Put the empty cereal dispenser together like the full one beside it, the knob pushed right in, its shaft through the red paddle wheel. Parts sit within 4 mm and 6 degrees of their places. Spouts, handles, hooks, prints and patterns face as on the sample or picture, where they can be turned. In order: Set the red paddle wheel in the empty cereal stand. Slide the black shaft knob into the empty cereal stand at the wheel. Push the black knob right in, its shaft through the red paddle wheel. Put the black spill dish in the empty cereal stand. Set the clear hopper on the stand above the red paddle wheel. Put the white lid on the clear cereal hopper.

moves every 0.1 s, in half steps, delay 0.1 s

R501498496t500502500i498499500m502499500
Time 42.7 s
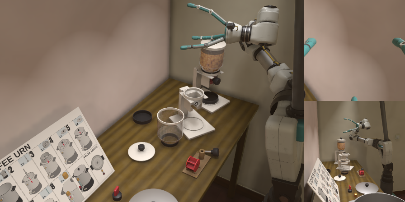C535 R536619540407507535531463588175t500404700i583548700m417548700e618652592

Rt500505500i495497501m505497501
Rt500522506i480488506m520488506
Rt500523505i480488505m520488505
Rt500523504i480488504m520488504
Rt500523503i480489503m520489503
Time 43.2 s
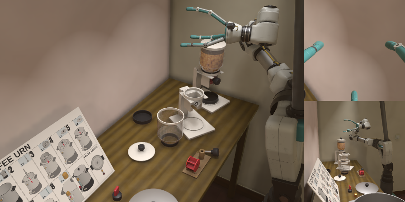C535 R536619540407507535531463588140t500424704i566538704m434538704e618652592

Rt500523502i480489502m520489502
Rt500523500i480489500m520489500
Rt500523499i480488499m520488499
Rt500523498i483490498m517490498
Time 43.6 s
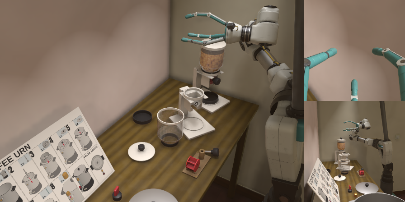C535 R536619540407507535531463588083t500453707i542524707m458524707e618652592

Rt500523496i486492497m514492497
Rt500522495i491495497m509495497
Rt500522494i493496497m507496497
Rt500521492i493496496m507496496
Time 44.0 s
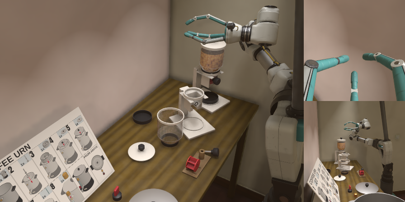C535 R536619540407507535531463588033t500483702i523513703m477513703e618652592

Rt500521492
Rt500520490
Rt500519490
R501496493t500519489
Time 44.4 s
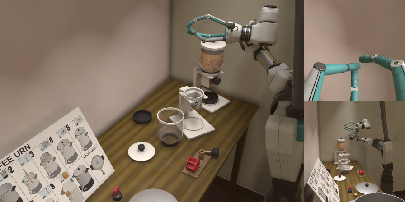C535 R536619540407507535531463588019t500512692i516509700m484509700e618652592

R500494492t500518488
Rt500517487
R500496494t500516486
Rt500515486
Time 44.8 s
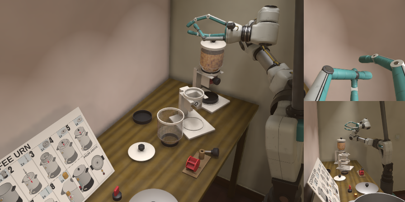C535 R536618540407507535531463588035t500536676i516509700m484509700e617652591

Rt500510488
Rt500506490
Rt500503492 B498504503
B494512509
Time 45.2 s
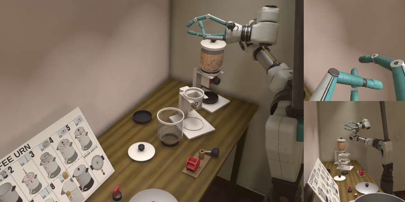C535 R536618540407507535531463588046t500551660i516509700m484509700e617652591

B489522516
B485531523
B481539529
B477546535
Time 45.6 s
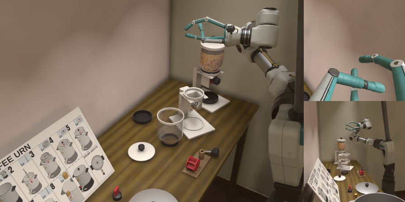C535 R532618528405507531527464589047t500553655i516509700m484509700e609651582

B473552539
B470557543
B468560546
B466562549
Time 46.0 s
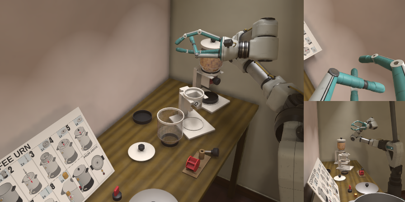C535 R520618487402507519515463592047t500553655i516509700m484509700e588650547

B466563549
B466563549
B467561547
B469558545
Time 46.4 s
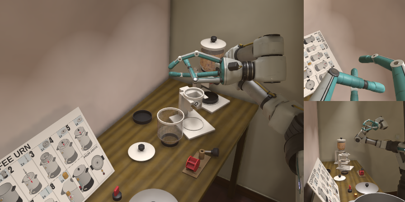C535 R514618447401507507504463593047t500553655i516509700m484509700e577651520

B472553541
B476548536
B479541531
B483533525
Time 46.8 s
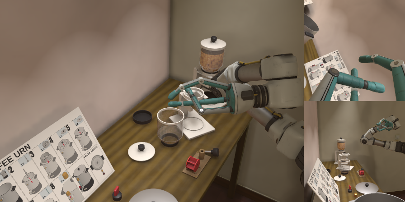C535 R513618408400507495493463593047t500553655i516509700m484509700e567652489

B488524519
B493515512
hold
hold
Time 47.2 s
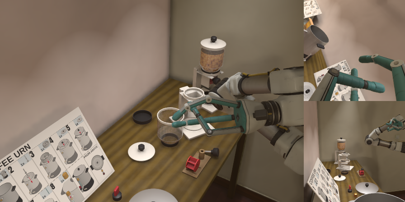C535 R514618388401507490488463592047t500553655i516509700m484509700e564652473

hold
hold
hold
hold
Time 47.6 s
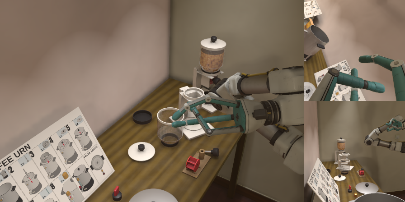C535 R514618390401507489487464592047t500553655i516509700m484509700e564652473

hold
hold
hold
hold
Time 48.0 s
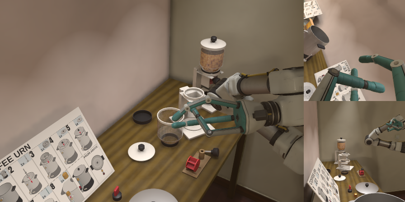C535 R514618389401507489487463592047t500553655i516509700m484509700e563652472

R509510517504500496500e543508537
R517524540507502490500e570514560
R527542572513502484500e604534583
R533556592515502479500e622554590
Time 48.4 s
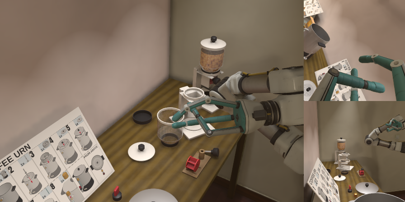C535 R515620392401509490487462592047t500553655i516509700m484509700e568652476

R533568603518500476500
R536572606518500473500
R536576603518500473500
R534578599518500473500
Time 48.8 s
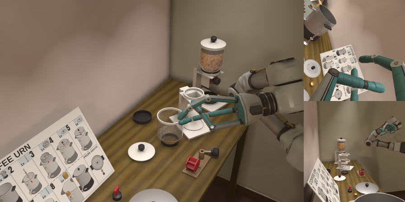C535 R520632409403523492482455588047t500553655i516509700m484509700e590661490

R532578590520500474500
R530576583518498476500e769474507
R529578579517498477500e764454477
R527584580515498476500e740452456
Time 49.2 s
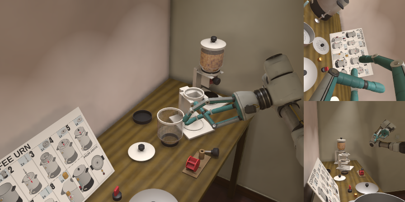C535 R526647426408538495475449582047t500553655i516509700m484509700e626665497

R527590583515498473500
R527598583515496473500
R526600582515496473500
R526604579515494473500
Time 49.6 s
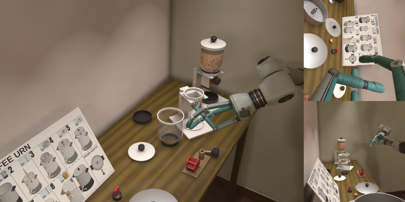C535 R531663441414551498466446577047t500553655i516509700m484509700e660658490

R524604578517494472500
R523608576517494472500
R523608573517494472500
R524608572515494473500e520498489
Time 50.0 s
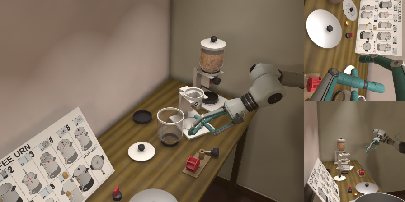C535 R536685457425566501454446570047t500553655i516509700m484509700e674656483

R523608571515494473500
R522610572514494472500
R520612571514492472500
R520612568514492472500
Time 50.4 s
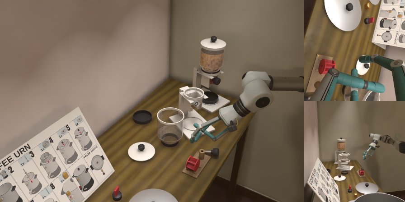C535 R540702468434575504444448564047t500553655i516509700m484509700e675656483

R517600559513492476500
R516580547510494479500e476500513
R511550531e483506509
R506524514504498493500
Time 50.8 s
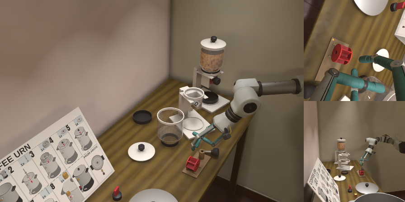C535 R544721480446584507433453558047t500553655i516509700m484509700e671654484

hold
hold
hold
hold
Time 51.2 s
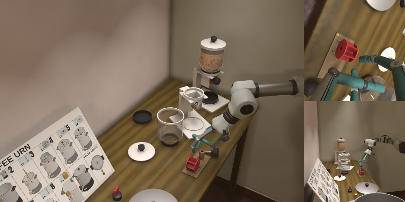C535 R545725482449586507431454556047t500553655i516509700m484509700e670655485

hold
R500496497
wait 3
R501508499494502503500
R503520500489502506500
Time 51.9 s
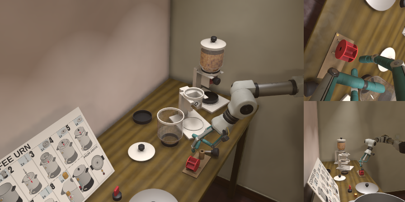C535 R544725482449586508431454556047t500553655i516509700m484509700e670655485

R503534503482504510500
R501542501480502511500
R500542497486502509500
R499536493
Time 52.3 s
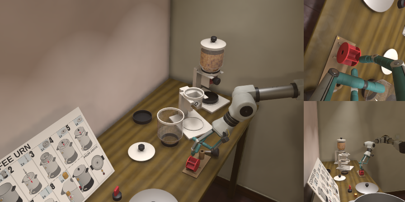C535 R544731482445583500435457562047t500553655i516509700m484509700e672655484

R499528490
R497522489499500501500
hold
hold
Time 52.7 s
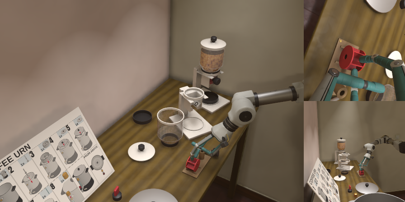C535 R544736481443582499436457563047t500553655i516509700m484509700e672656484

hold
hold
R500498497i498499501m502499501
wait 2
Ri497499500m503499500
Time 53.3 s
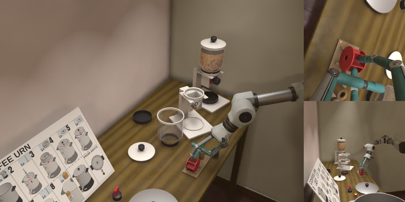C535 R543736481443582498436457563044t500553655i514508700m486508700e672656484

Ri497498500m503498500
Ri497498500m503498500
Ri497498500m503498500
Ri496498499m504498499
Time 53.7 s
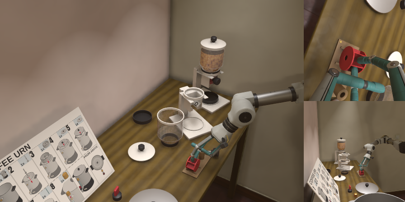C535 R543736481443582498436457563039t500553655i511506700m489506700e672656484

Ri496498499m504498499
Ri496498499m504498499
hold
hold
